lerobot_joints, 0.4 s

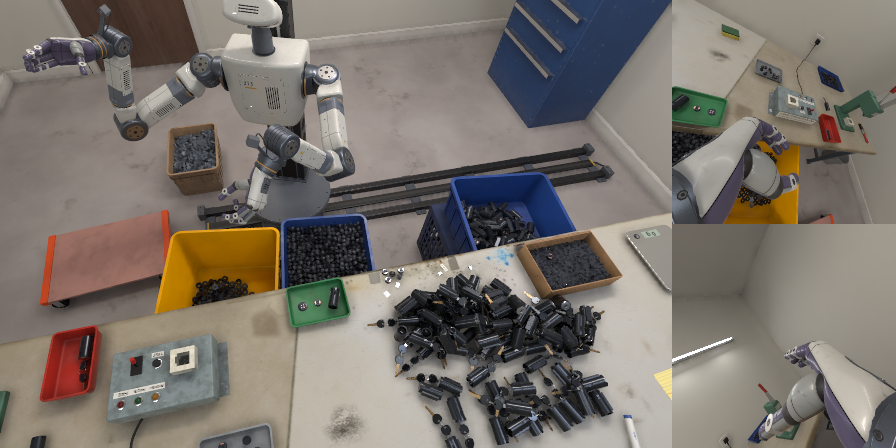R joints 56 47 19 131 30 -88 86, 459 -418 1237, 95 32 1, 29 -87 39, 96, tips 15 -12 123, 21 106 124, 4 106 125, -13 107 122, -28 104 102. L joints 74 15 -27 83 48 -88 96, 698 54 1039, 22 -86 -45, -83 -41 37, 37, tips 15 -21 125, 21 -72 125, 4 -73 125, -10 -36 101, -21 -38 54. Torso joints 485. Base. Camera 1220 400 1808, -55 -6 -83, -13 99 2
{"right_j1.pos": 55.6, "right_j2.pos": 46.6, "right_j3.pos": 19.1, "right_j4.pos": 130.6, "right_j5.pos": 29.7, "right_j6.pos": -87.6, "right_j7.pos": 86.4, "right_grip.pos": 100, "right_thumb_x.pos": 14.9, "right_thumb_y.pos": -12.0, "right_thumb_z.pos": 123.1, "right_index_x.pos": 21.1, "right_index_y.pos": 105.6, "right_index_z.pos": 124.2, "right_middle_x.pos": 3.9, "right_middle_y.pos": 106.3, "right_middle_z.pos": 125.3, "right_ring_x.pos": -12.6, "right_ring_y.pos": 106.7, "right_ring_z.pos": 121.6, "right_little_x.pos": -28.1, "right_little_y.pos": 104.4, "right_little_z.pos": 102.2, "left_j1.pos": 73.7, "left_j2.pos": 15.5, "left_j3.pos": -27.0, "left_j4.pos": 83.3, "left_j5.pos": 48.2, "left_j6.pos": -87.7, "left_j7.pos": 96.3, "left_grip.pos": 38, "left_thumb_x.pos": 15.0, "left_thumb_y.pos": -21.0, "left_thumb_z.pos": 124.7, "left_index_x.pos": 21.1, "left_index_y.pos": -72.5, "left_index_z.pos": 125.4, "left_middle_x.pos": 4.0, "left_middle_y.pos": -72.5, "left_middle_z.pos": 125.1, "left_ring_x.pos": -9.6, "left_ring_y.pos": -35.9, "left_ring_z.pos": 101.3, "left_little_x.pos": -20.6, "left_little_y.pos": -37.7, "left_little_z.pos": 54.4, "t1.pos": 485.2, "forward.pos": 0.0, "left.pos": 0.0, "turn_left.pos": 0.0}

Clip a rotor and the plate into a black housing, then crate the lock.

{"right_j1.pos": 55.6, "right_j2.pos": 46.6, "right_j3.pos": 19.1, "right_j4.pos": 130.6, "right_j5.pos": 29.7, "right_j6.pos": -87.6, "right_j7.pos": 86.4, "right_grip.pos": 100, "right_thumb_x.pos": 14.9, "right_thumb_y.pos": -12.0, "right_thumb_z.pos": 123.1, "right_index_x.pos": 21.1, "right_index_y.pos": 105.6, "right_index_z.pos": 124.2, "right_middle_x.pos": 3.9, "right_middle_y.pos": 106.3, "right_middle_z.pos": 125.3, "right_ring_x.pos": -12.6, "right_ring_y.pos": 106.7, "right_ring_z.pos": 121.6, "right_little_x.pos": -28.1, "right_little_y.pos": 104.3, "right_little_z.pos": 102.2, "left_j1.pos": 74.1, "left_j2.pos": 17.4, "left_j3.pos": -34.3, "left_j4.pos": 80.3, "left_j5.pos": 38.3, "left_j6.pos": -93.8, "left_j7.pos": 100.2, "left_grip.pos": 38, "left_thumb_x.pos": 15.0, "left_thumb_y.pos": -21.1, "left_thumb_z.pos": 124.7, "left_index_x.pos": 21.1, "left_index_y.pos": -72.9, "left_index_z.pos": 126.0, "left_middle_x.pos": 4.0, "left_middle_y.pos": -72.4, "left_middle_z.pos": 125.0, "left_ring_x.pos": -10.0, "left_ring_y.pos": -36.0, "left_ring_z.pos": 101.1, "left_little_x.pos": -21.0, "left_little_y.pos": -37.3, "left_little_z.pos": 54.4, "t1.pos": 485.2, "forward.pos": -0.1, "left.pos": 0.2, "turn_left.pos": 0.0}
